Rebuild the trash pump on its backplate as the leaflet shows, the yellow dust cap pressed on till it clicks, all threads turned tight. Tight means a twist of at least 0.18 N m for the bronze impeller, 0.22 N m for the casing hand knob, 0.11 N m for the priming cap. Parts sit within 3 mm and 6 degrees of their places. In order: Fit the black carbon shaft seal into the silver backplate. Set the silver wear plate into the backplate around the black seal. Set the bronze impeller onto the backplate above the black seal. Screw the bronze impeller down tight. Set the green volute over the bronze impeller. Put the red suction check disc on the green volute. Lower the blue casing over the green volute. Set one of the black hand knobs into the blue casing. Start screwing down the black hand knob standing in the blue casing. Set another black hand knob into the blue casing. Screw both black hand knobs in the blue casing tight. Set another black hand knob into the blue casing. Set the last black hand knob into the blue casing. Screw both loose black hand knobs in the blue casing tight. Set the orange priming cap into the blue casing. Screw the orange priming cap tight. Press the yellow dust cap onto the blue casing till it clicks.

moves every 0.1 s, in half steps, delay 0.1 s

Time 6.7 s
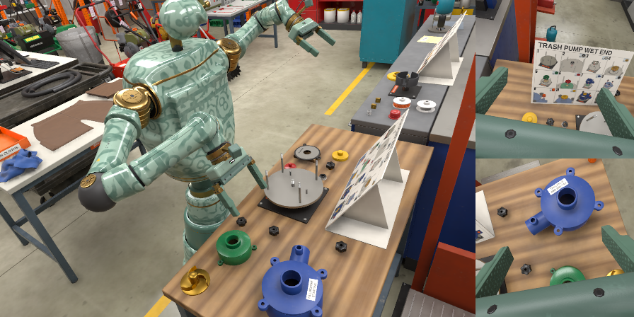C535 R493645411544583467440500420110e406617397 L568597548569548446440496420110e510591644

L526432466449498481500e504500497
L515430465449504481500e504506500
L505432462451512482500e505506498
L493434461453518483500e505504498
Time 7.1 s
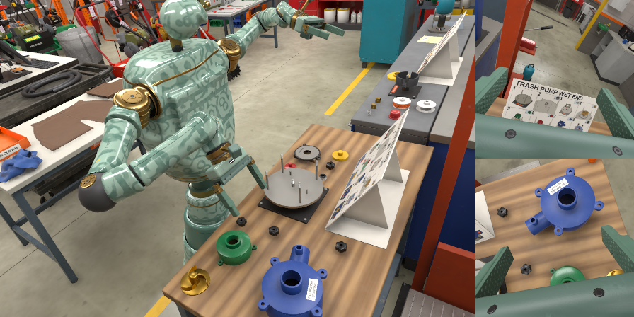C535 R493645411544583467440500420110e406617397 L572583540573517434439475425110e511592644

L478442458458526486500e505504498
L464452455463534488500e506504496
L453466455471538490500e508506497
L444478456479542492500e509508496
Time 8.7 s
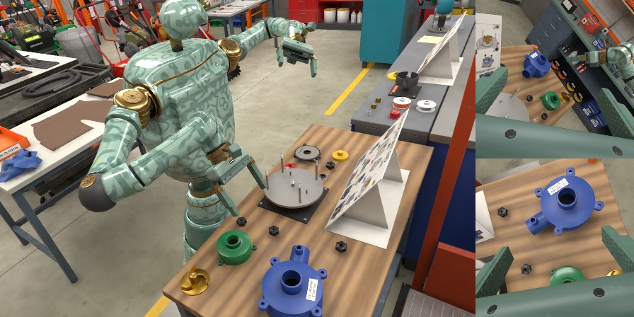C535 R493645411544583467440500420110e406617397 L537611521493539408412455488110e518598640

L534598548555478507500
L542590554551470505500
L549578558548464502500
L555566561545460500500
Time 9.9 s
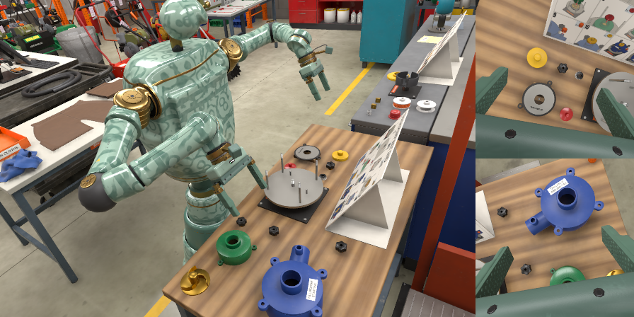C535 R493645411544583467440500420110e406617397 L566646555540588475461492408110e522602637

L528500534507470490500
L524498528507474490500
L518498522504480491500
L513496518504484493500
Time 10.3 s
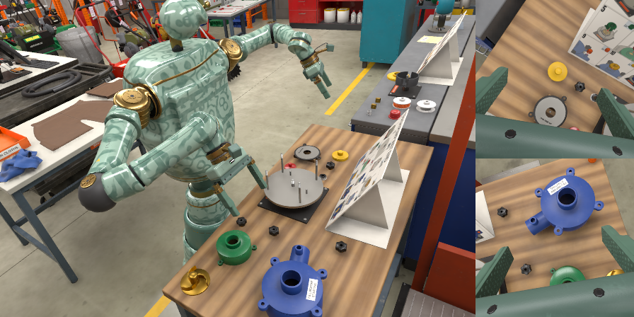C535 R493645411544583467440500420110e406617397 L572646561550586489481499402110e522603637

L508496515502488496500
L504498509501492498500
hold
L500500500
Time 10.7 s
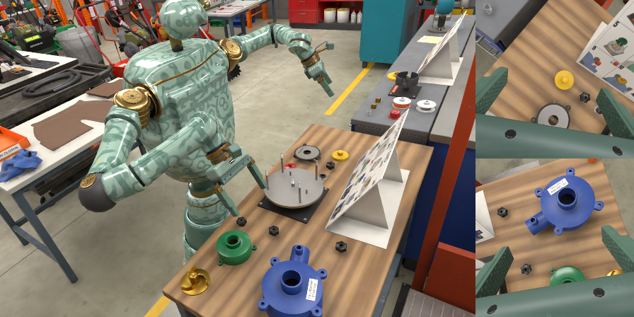C535 R493645411544583467440500420110e406617397 L573646564553585494488500401110e523603637

hold
hold
hold
L494520481504506502500
L489546459508512506485
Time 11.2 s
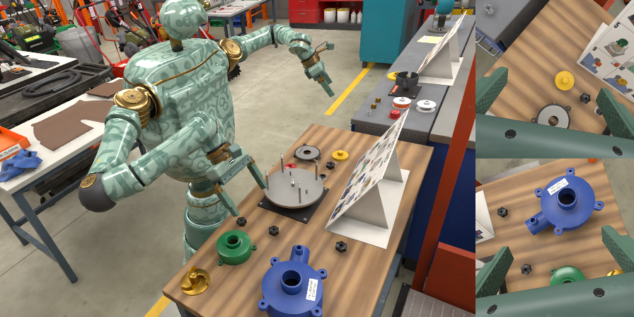C535 R493645411544583467440500420110e406617397 L573647563552585494487501401110e524605636

L486570439510520512500
L484582429513526515476
L480588423513532515500
L478588422513536515483
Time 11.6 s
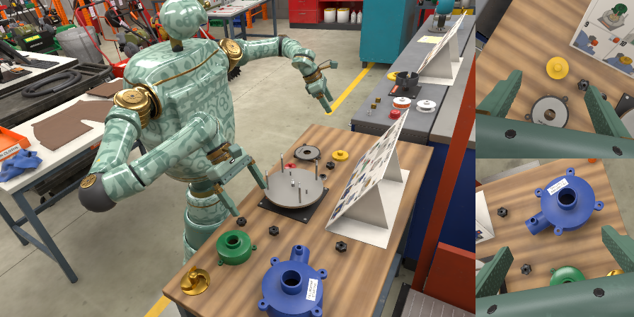C535 R493645411544583467440500420110e406617397 L569663549543590493469507405078e533619624

L478588422513540515500
L478588422513540518483e528548429
L477588421513540524500e529534423
L476588423514538529500e529526419
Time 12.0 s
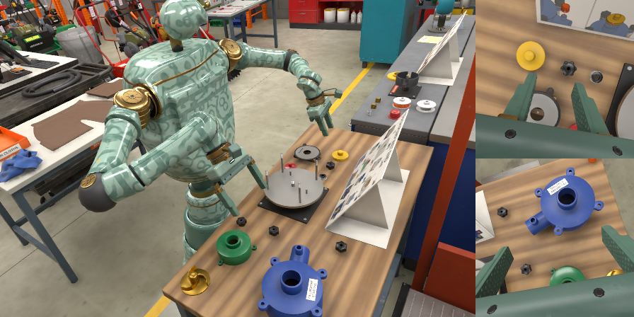C535 R493645411544583467440500420110e406617397 L565682532527596492443510419044e539630608

L477586426515536532500
L477582430513532531500
L480566441510524525500
L486550455505516518500
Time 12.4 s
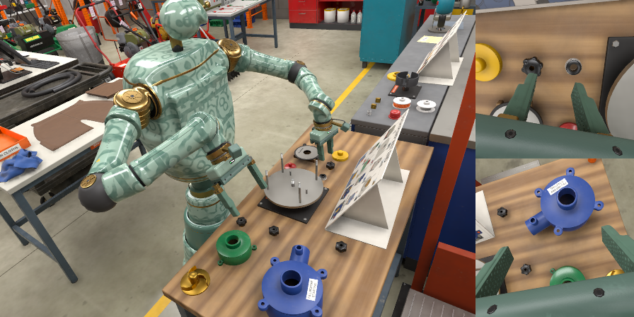C535 R493645410544584467440500420110e406617397 L560700518505600499424503435044e543636589

L492526476502508510500
hold
hold
hold
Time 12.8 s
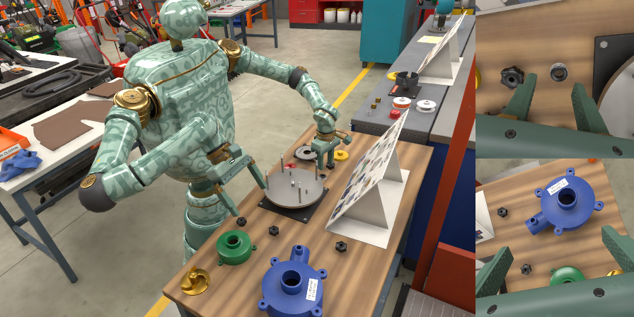C535 R493645411544583467440500420110e406617397 L559703515500600500422500438044e543638585

hold
L500500500
L497510501
L491528500
L489542499e495512493
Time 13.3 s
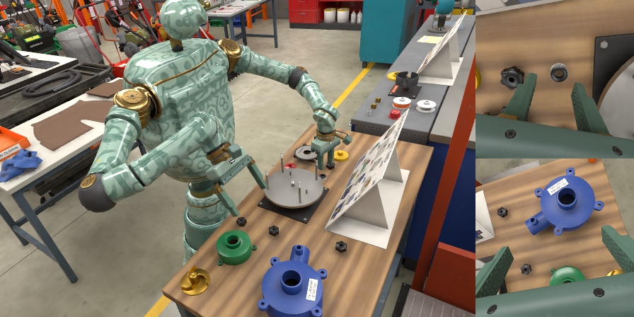C535 R493645411544583467440500420110e406617397 L558705515500600500422500437044e542639585

L490550497e496512491
L492548498
L496542500
L499526502
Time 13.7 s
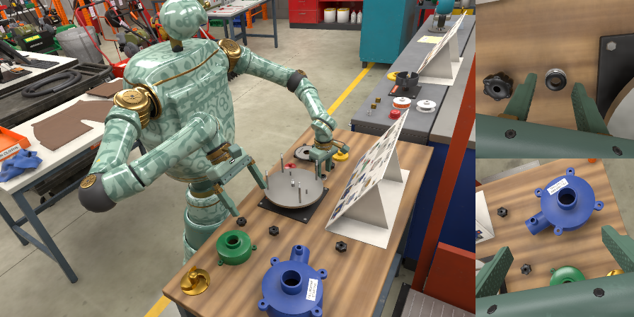C535 R493645411544584467440500420110e406617397 L556715515500600500422500438044e541642583

L500512500
hold
hold
L500500500500500500460
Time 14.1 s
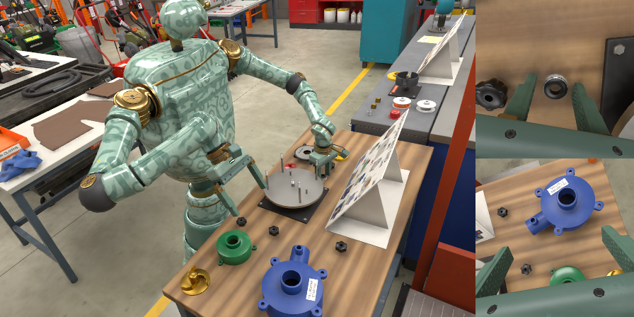C535 R493645411544583467440500420110e406617397 L556717515500600500422500438044e540643583

L499500502500500500460
L497500501500500500467
hold
L500498500
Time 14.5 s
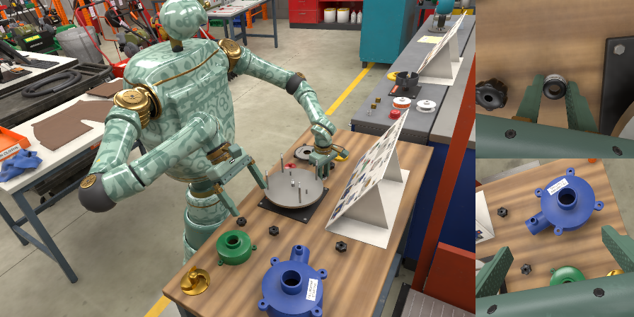C535 R493645411544583467440500420110e406617397 L556717515500600500422500438028e540643583

hold
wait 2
L497476501
L496450500
L490424493
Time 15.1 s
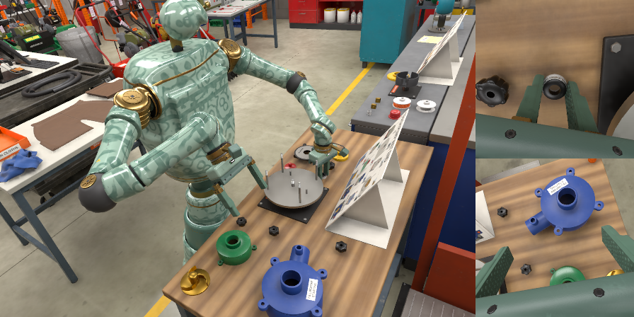C535 R493645411544583467440500420110e406617397 L556713514501600500422500438028e541641584

L478410485
L458410468
L441420453
L428436442
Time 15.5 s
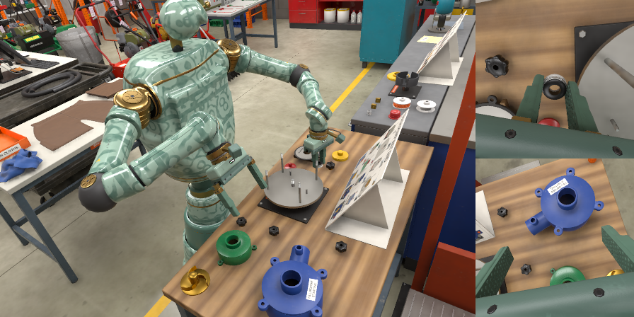C535 R493645411544583467440500420110e406617397 L549695508501600499422500437028e545634581

L424450438e511476434
L419466433502500501500e507474423
L419478433e501478418
L430494443
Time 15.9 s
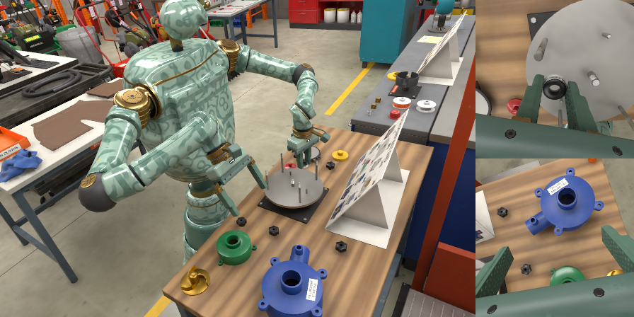C535 R493645411544583467440500420110e406617397 L532687495501600500422501437028e546629566

L448508456
L470524476e490510471
L488532492e496506489
L500522500e498502499
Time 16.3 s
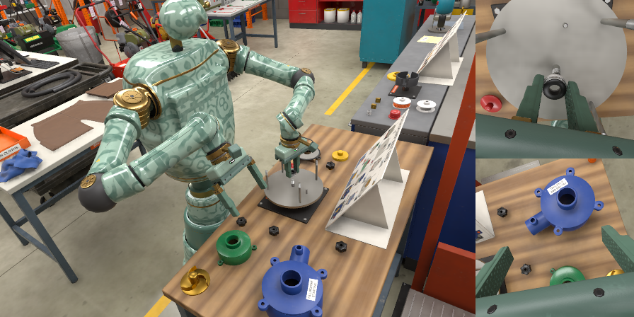C535 R493645411544583467440500420110e406617397 L525691489500600500422500437028e544630558

L502508501e499500502
hold
hold
L498508499
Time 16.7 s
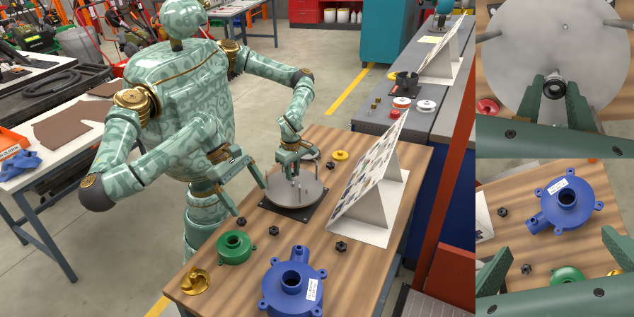C535 R493645411544583467440500420110e406617397 L525692489500600500422500437028e544630558

L499520497498500499500
L499526497
L500526500
L499524502
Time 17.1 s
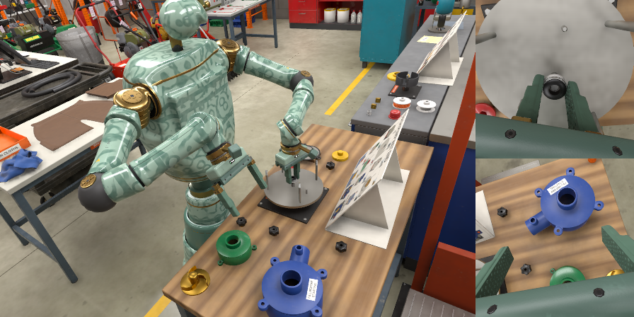C535 R493645411544583467440500420110e406617397 L525697488500600499422500437028e543633558

L499526502
L500524500
L500522500
L500514500
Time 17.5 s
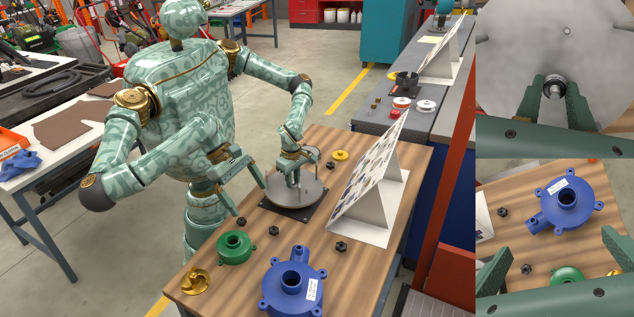C535 R493645411544583467440500420110e406617397 L525702488501600499422500437028e542636558

hold
hold
hold
L500504500500500500516
hold
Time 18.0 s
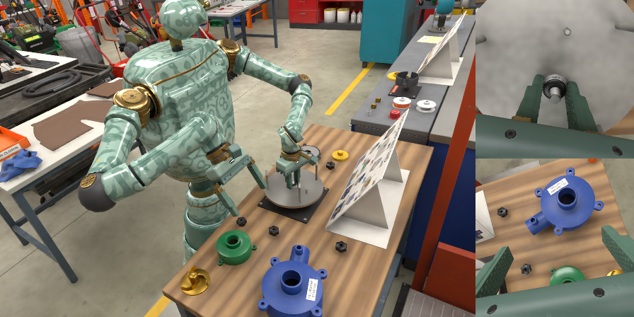C535 R493645411544583467440500420110e406617397 L525702488501600499422500437029e542636558

hold
hold
L496488500
L496464500
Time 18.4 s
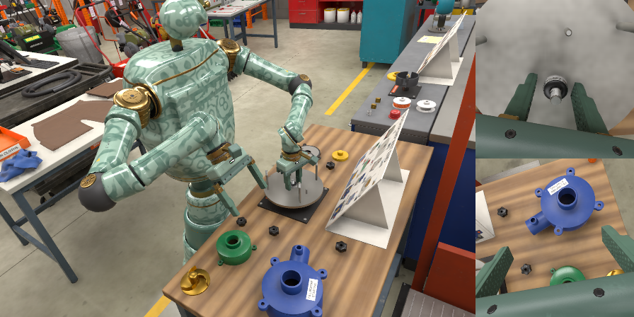C535 R493645411544583467440500420110e406617397 L525702488500600499422500438044e542635558

L500440500
L501424503496504498500
L508422520490510493506
L518428545479518488500
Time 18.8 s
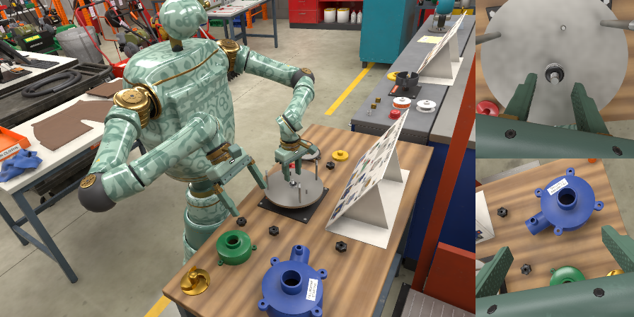C535 R493645410544583467440500420110e406617397 L526688489503600496420500440050e546628561

L528444570474526480516
L535458587475532474500
L537474597483536471515
L538484599492538471500
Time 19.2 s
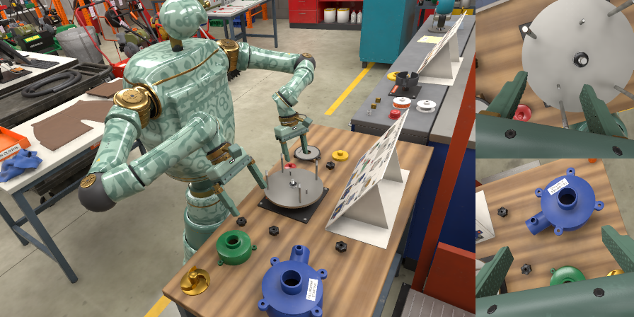C535 R493645411544583467441500420110e406617397 L533678506516596477409505459081e548621587

L536494603503538477516
L534502606512538486500
L532512605515538496513
L529522604516540508500
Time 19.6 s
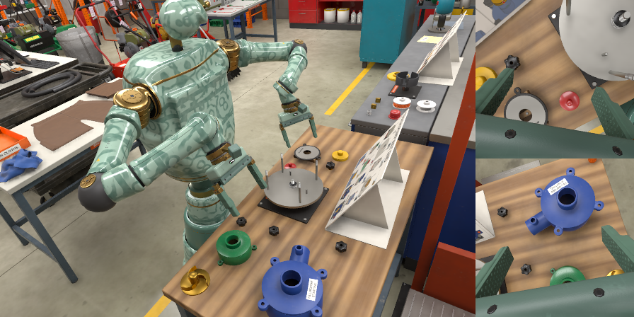C535 R493645411544583467440500420110e406617397 L540678528520595476403518486110e542615612

L524534599512538517500
L522548591504536524500
L516560571497530523500
L511568541496522516500
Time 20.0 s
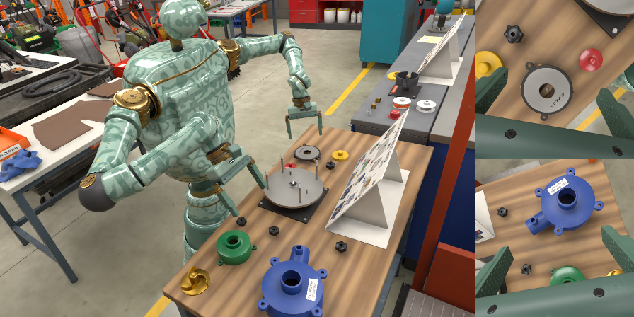C535 R493645411544583467440500420110e406617397 L545688546501597477401503512110e532611627

L505568518498512508500
L502558505499506502500
L499540502
L499518502
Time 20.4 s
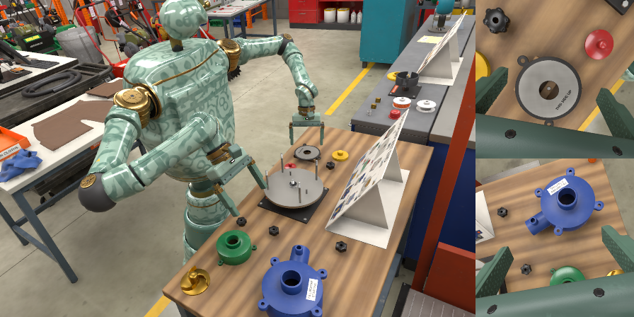C535 R493645411544584467440500420110e406617397 L545700549495597476402500519110e532615626

hold
hold
hold
hold
L500514500
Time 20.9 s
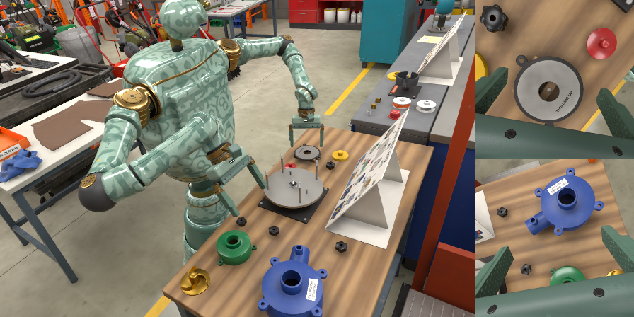C535 R493645411544583467440500420110e406617397 L545701549496597476402500518110e532615625

L502532501
L502542501
L502542501
L499538502
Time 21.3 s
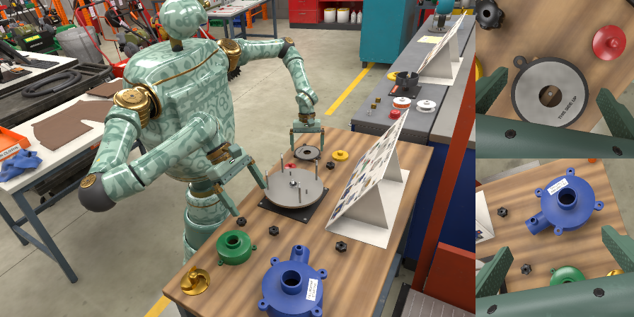C535 R493645411544583467440500420110e406617397 L546708549496597476402500518110e534618623

L499530502
L500518500
L500508500
hold
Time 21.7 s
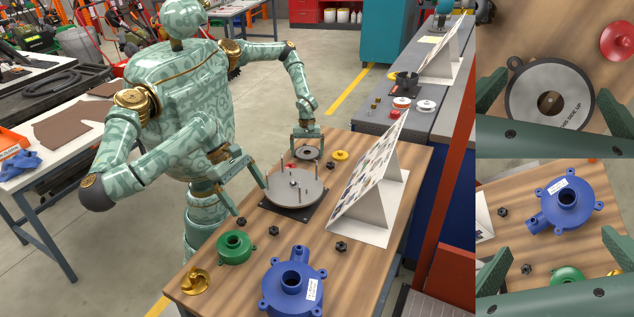C535 R493645411544583467440500420110e406617397 L546713549495597476402500518110e534620622

hold
L500500500500500500460
L500500500500500500460
L500500500500500500460
L500500500500500500490
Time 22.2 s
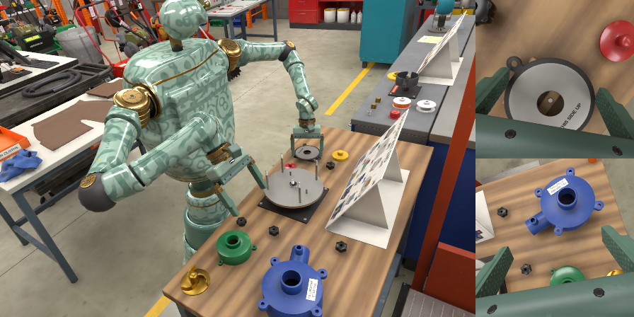C535 R493645411544583467440500420110e406617397 L546713549495597476402500518106e534620622

L500500500500500500490
L500500500500500500490
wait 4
L500476500
L498450499
L497420492
L492402485
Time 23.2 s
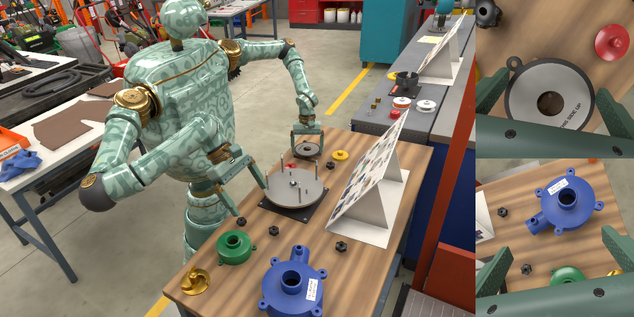C535 R493645411544583467440500420110e406617397 L545704548495597476402500518106e533617624

L486394464
L481402448e518480482
L477414430e533486461
L473424420
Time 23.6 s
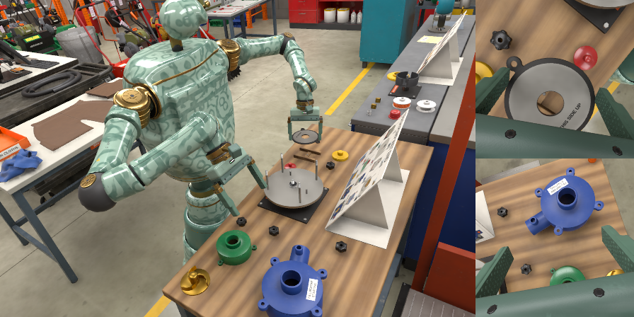C535 R493645411544583467440500420110e406617397 L542684539496597476402500518106e536612622

L468438411
L467448405
L467460401
L467468396500500500500
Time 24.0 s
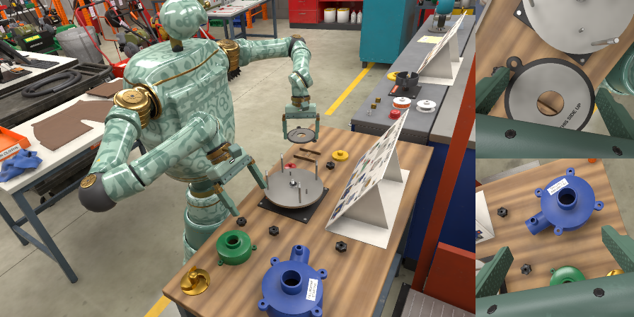C535 R493645411544583467440500420110e406617397 L536673519495597476402500518106e546613604

L468480395
L466490394
L465502395
L468516399
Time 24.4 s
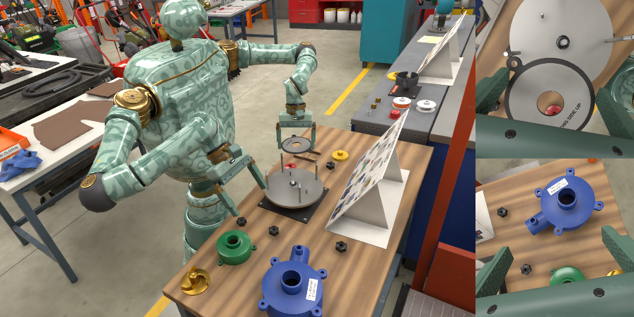C535 R493645411544584467440500420110e406617397 L529671497495597476402499518106e551615580

L471538414
L479556434
L488564465
L496566489
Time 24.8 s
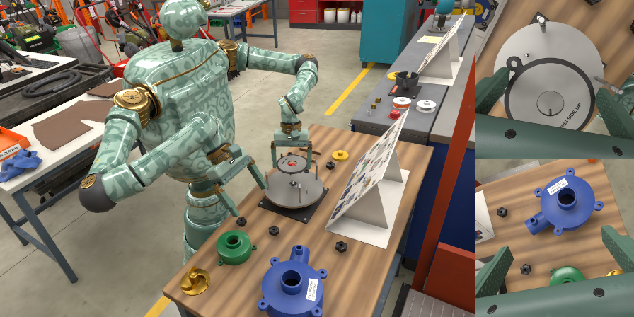C535 R493645410544584467440500420110e406617397 L524682482495597476402499518106e548621565

L502562501
L503552504
L501530503501500498500
hold
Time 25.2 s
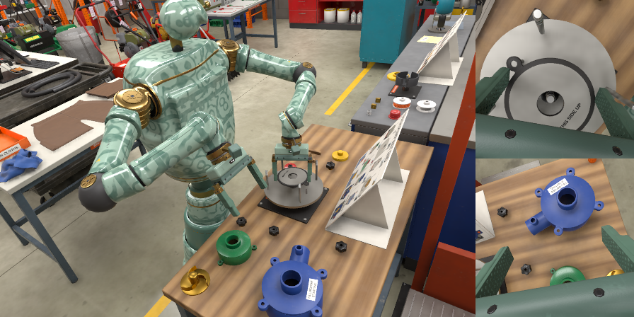C535 R493645411544584467440500420110e406617397 L524693482495597476402500518106e547627564

L499498502
hold
hold
hold
L499510502502500501500
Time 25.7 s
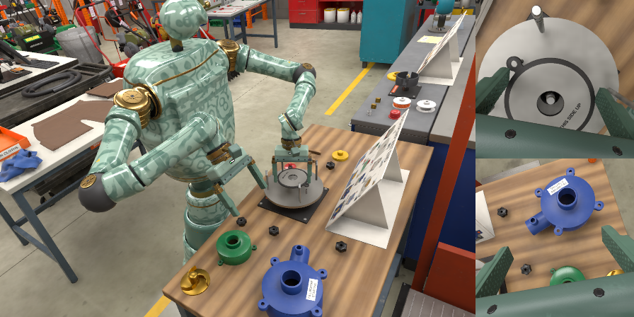C535 R493645411544584467440500420110e406617397 L524693482496597476402500518106e547627564

L499524502
L500530500
L500528500
L499526502
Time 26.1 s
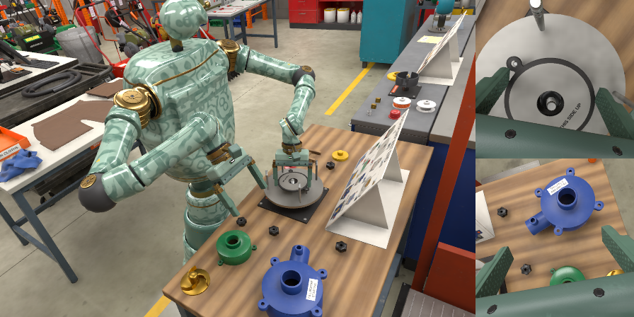C535 R493645411544583467440500420110e406617397 L524698482495597477402500518106e546630564

L499526502
L499516502
hold
hold
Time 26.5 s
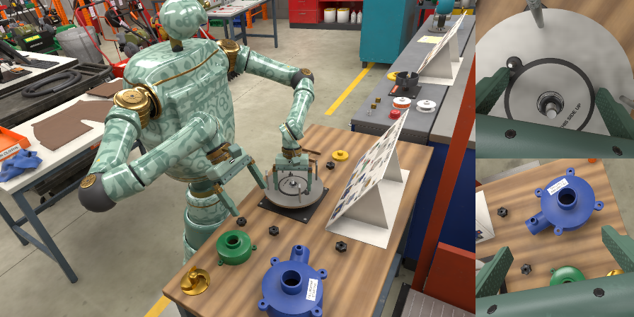C535 R493645411544583467440500420110e406617397 L524702482496597477402500518106e545632564

hold
L500504500502500501510
hold
L500504500500500500500
hold
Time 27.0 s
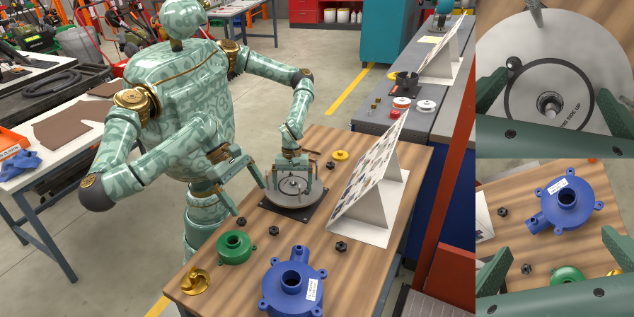C535 R493645411544583467440500420110e406617397 L524702482496597477402500518110e545632564

R490510497501498503500 L500490500
R471530495501496507500 L500468500
R448552492503492513486 L503436504497492496500
R430570492503488517500 L508412511493476487500
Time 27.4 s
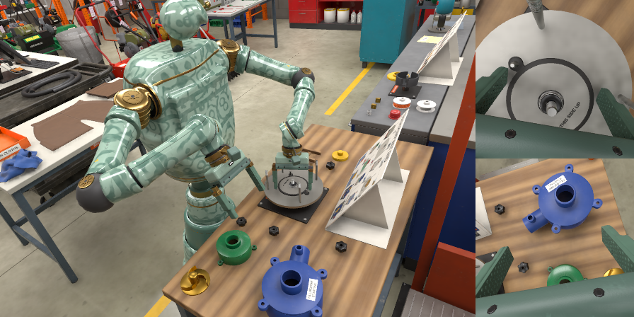C535 R490650410542585469442498418109e400618398 L524698482496597477402500517110e546629564

R420578489503484521482 L520402528487460482500
R416582489501482525500 L534408548481450479500
R416584489503480526482 L547424568478446482500
R418584490505480527500 L553444582478442487500
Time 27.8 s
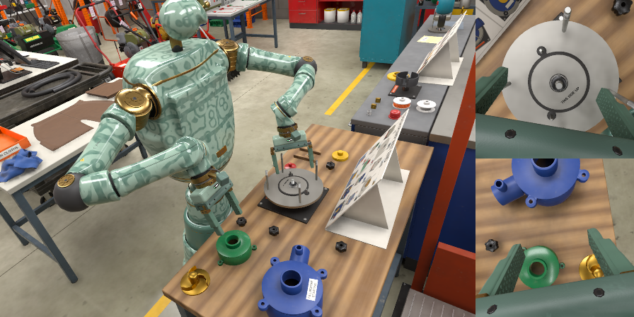C535 R473666407531591474453491412064e386616400 L529678489516593468402513487110e549620576

R416584489508478529483 L556464595481440493500
R416584489513478529500 L557482602485438499500
R415582491519480529500 L558494604489438504500e481482598
R419580493522482529500 L559502605493438505500e477476591
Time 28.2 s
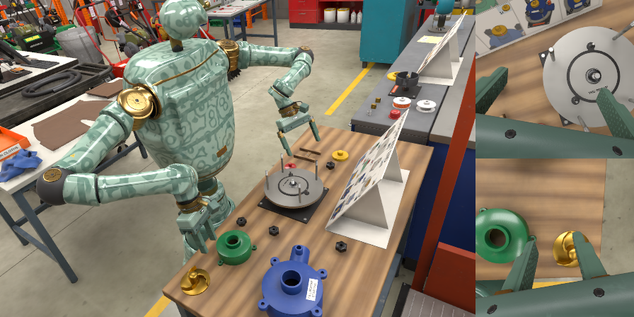C535 R456684405515598485469490405043e378612403 L541672509534588467417511446110e547618597

R428570493522484524500 L558506604495440506500e473474585
R440556495516488517500 L557512606496440504500e470474579
R462534497510494512500 L555516605493444501500e466466573
R483514498 L555518601490452497500e464454567
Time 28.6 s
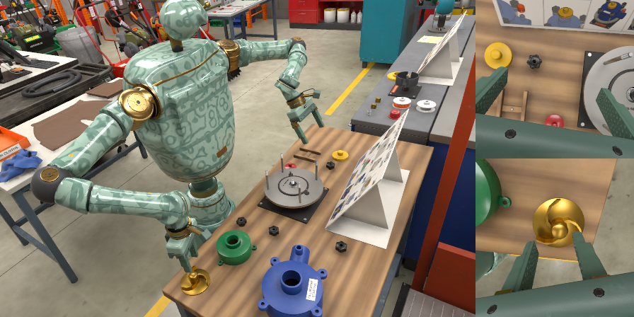C535 R442698404501600499480499402043e376612403 L553673530542588479447506416110e541612615

L548516588491462496500e471442555
R500500500 L539514571491472496500e478444536
L524508546493482496500e487458518
L509504522e494478508
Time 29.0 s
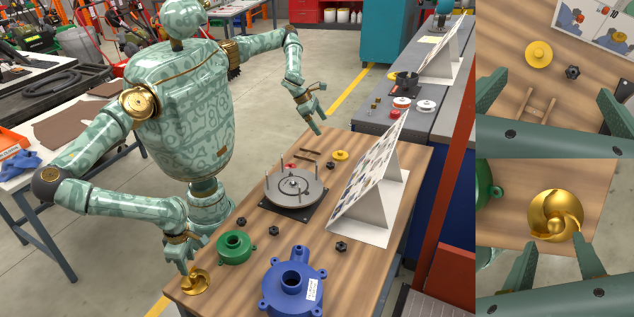C535 R441699404500600500480500402043e376613403 L563677547549586484469500405110e535601623

hold
L499500502502500501500
hold
hold
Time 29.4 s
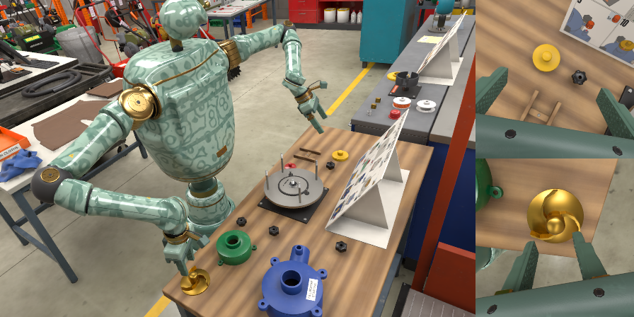C535 R441699404500600500480500402043e376613403 L563677549550585485471500404110e535600624

R505512498
R509526496
R509536496
R507538495
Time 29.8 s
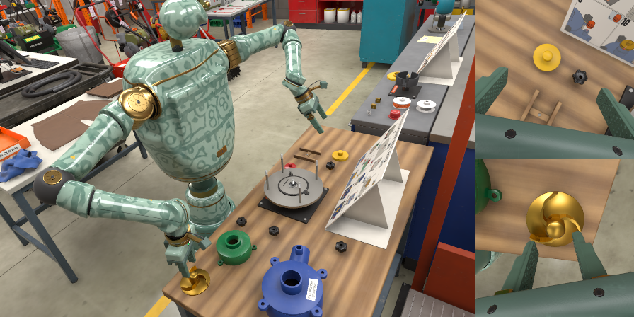C535 R442703403500600500480500402043e378616403 L563677549550586485471500404110e535600624

R504534497
R500526500
R499516502
R500506500
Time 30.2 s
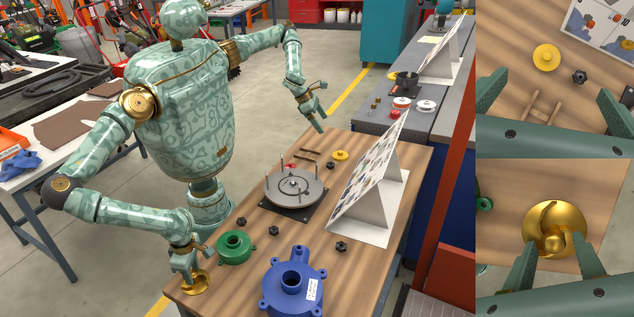C535 R443709403499600500480500402043e380619403 L563677549550586485471500404110e535600624

hold
R500500500
R500500500501498498460
R500500500501498498460
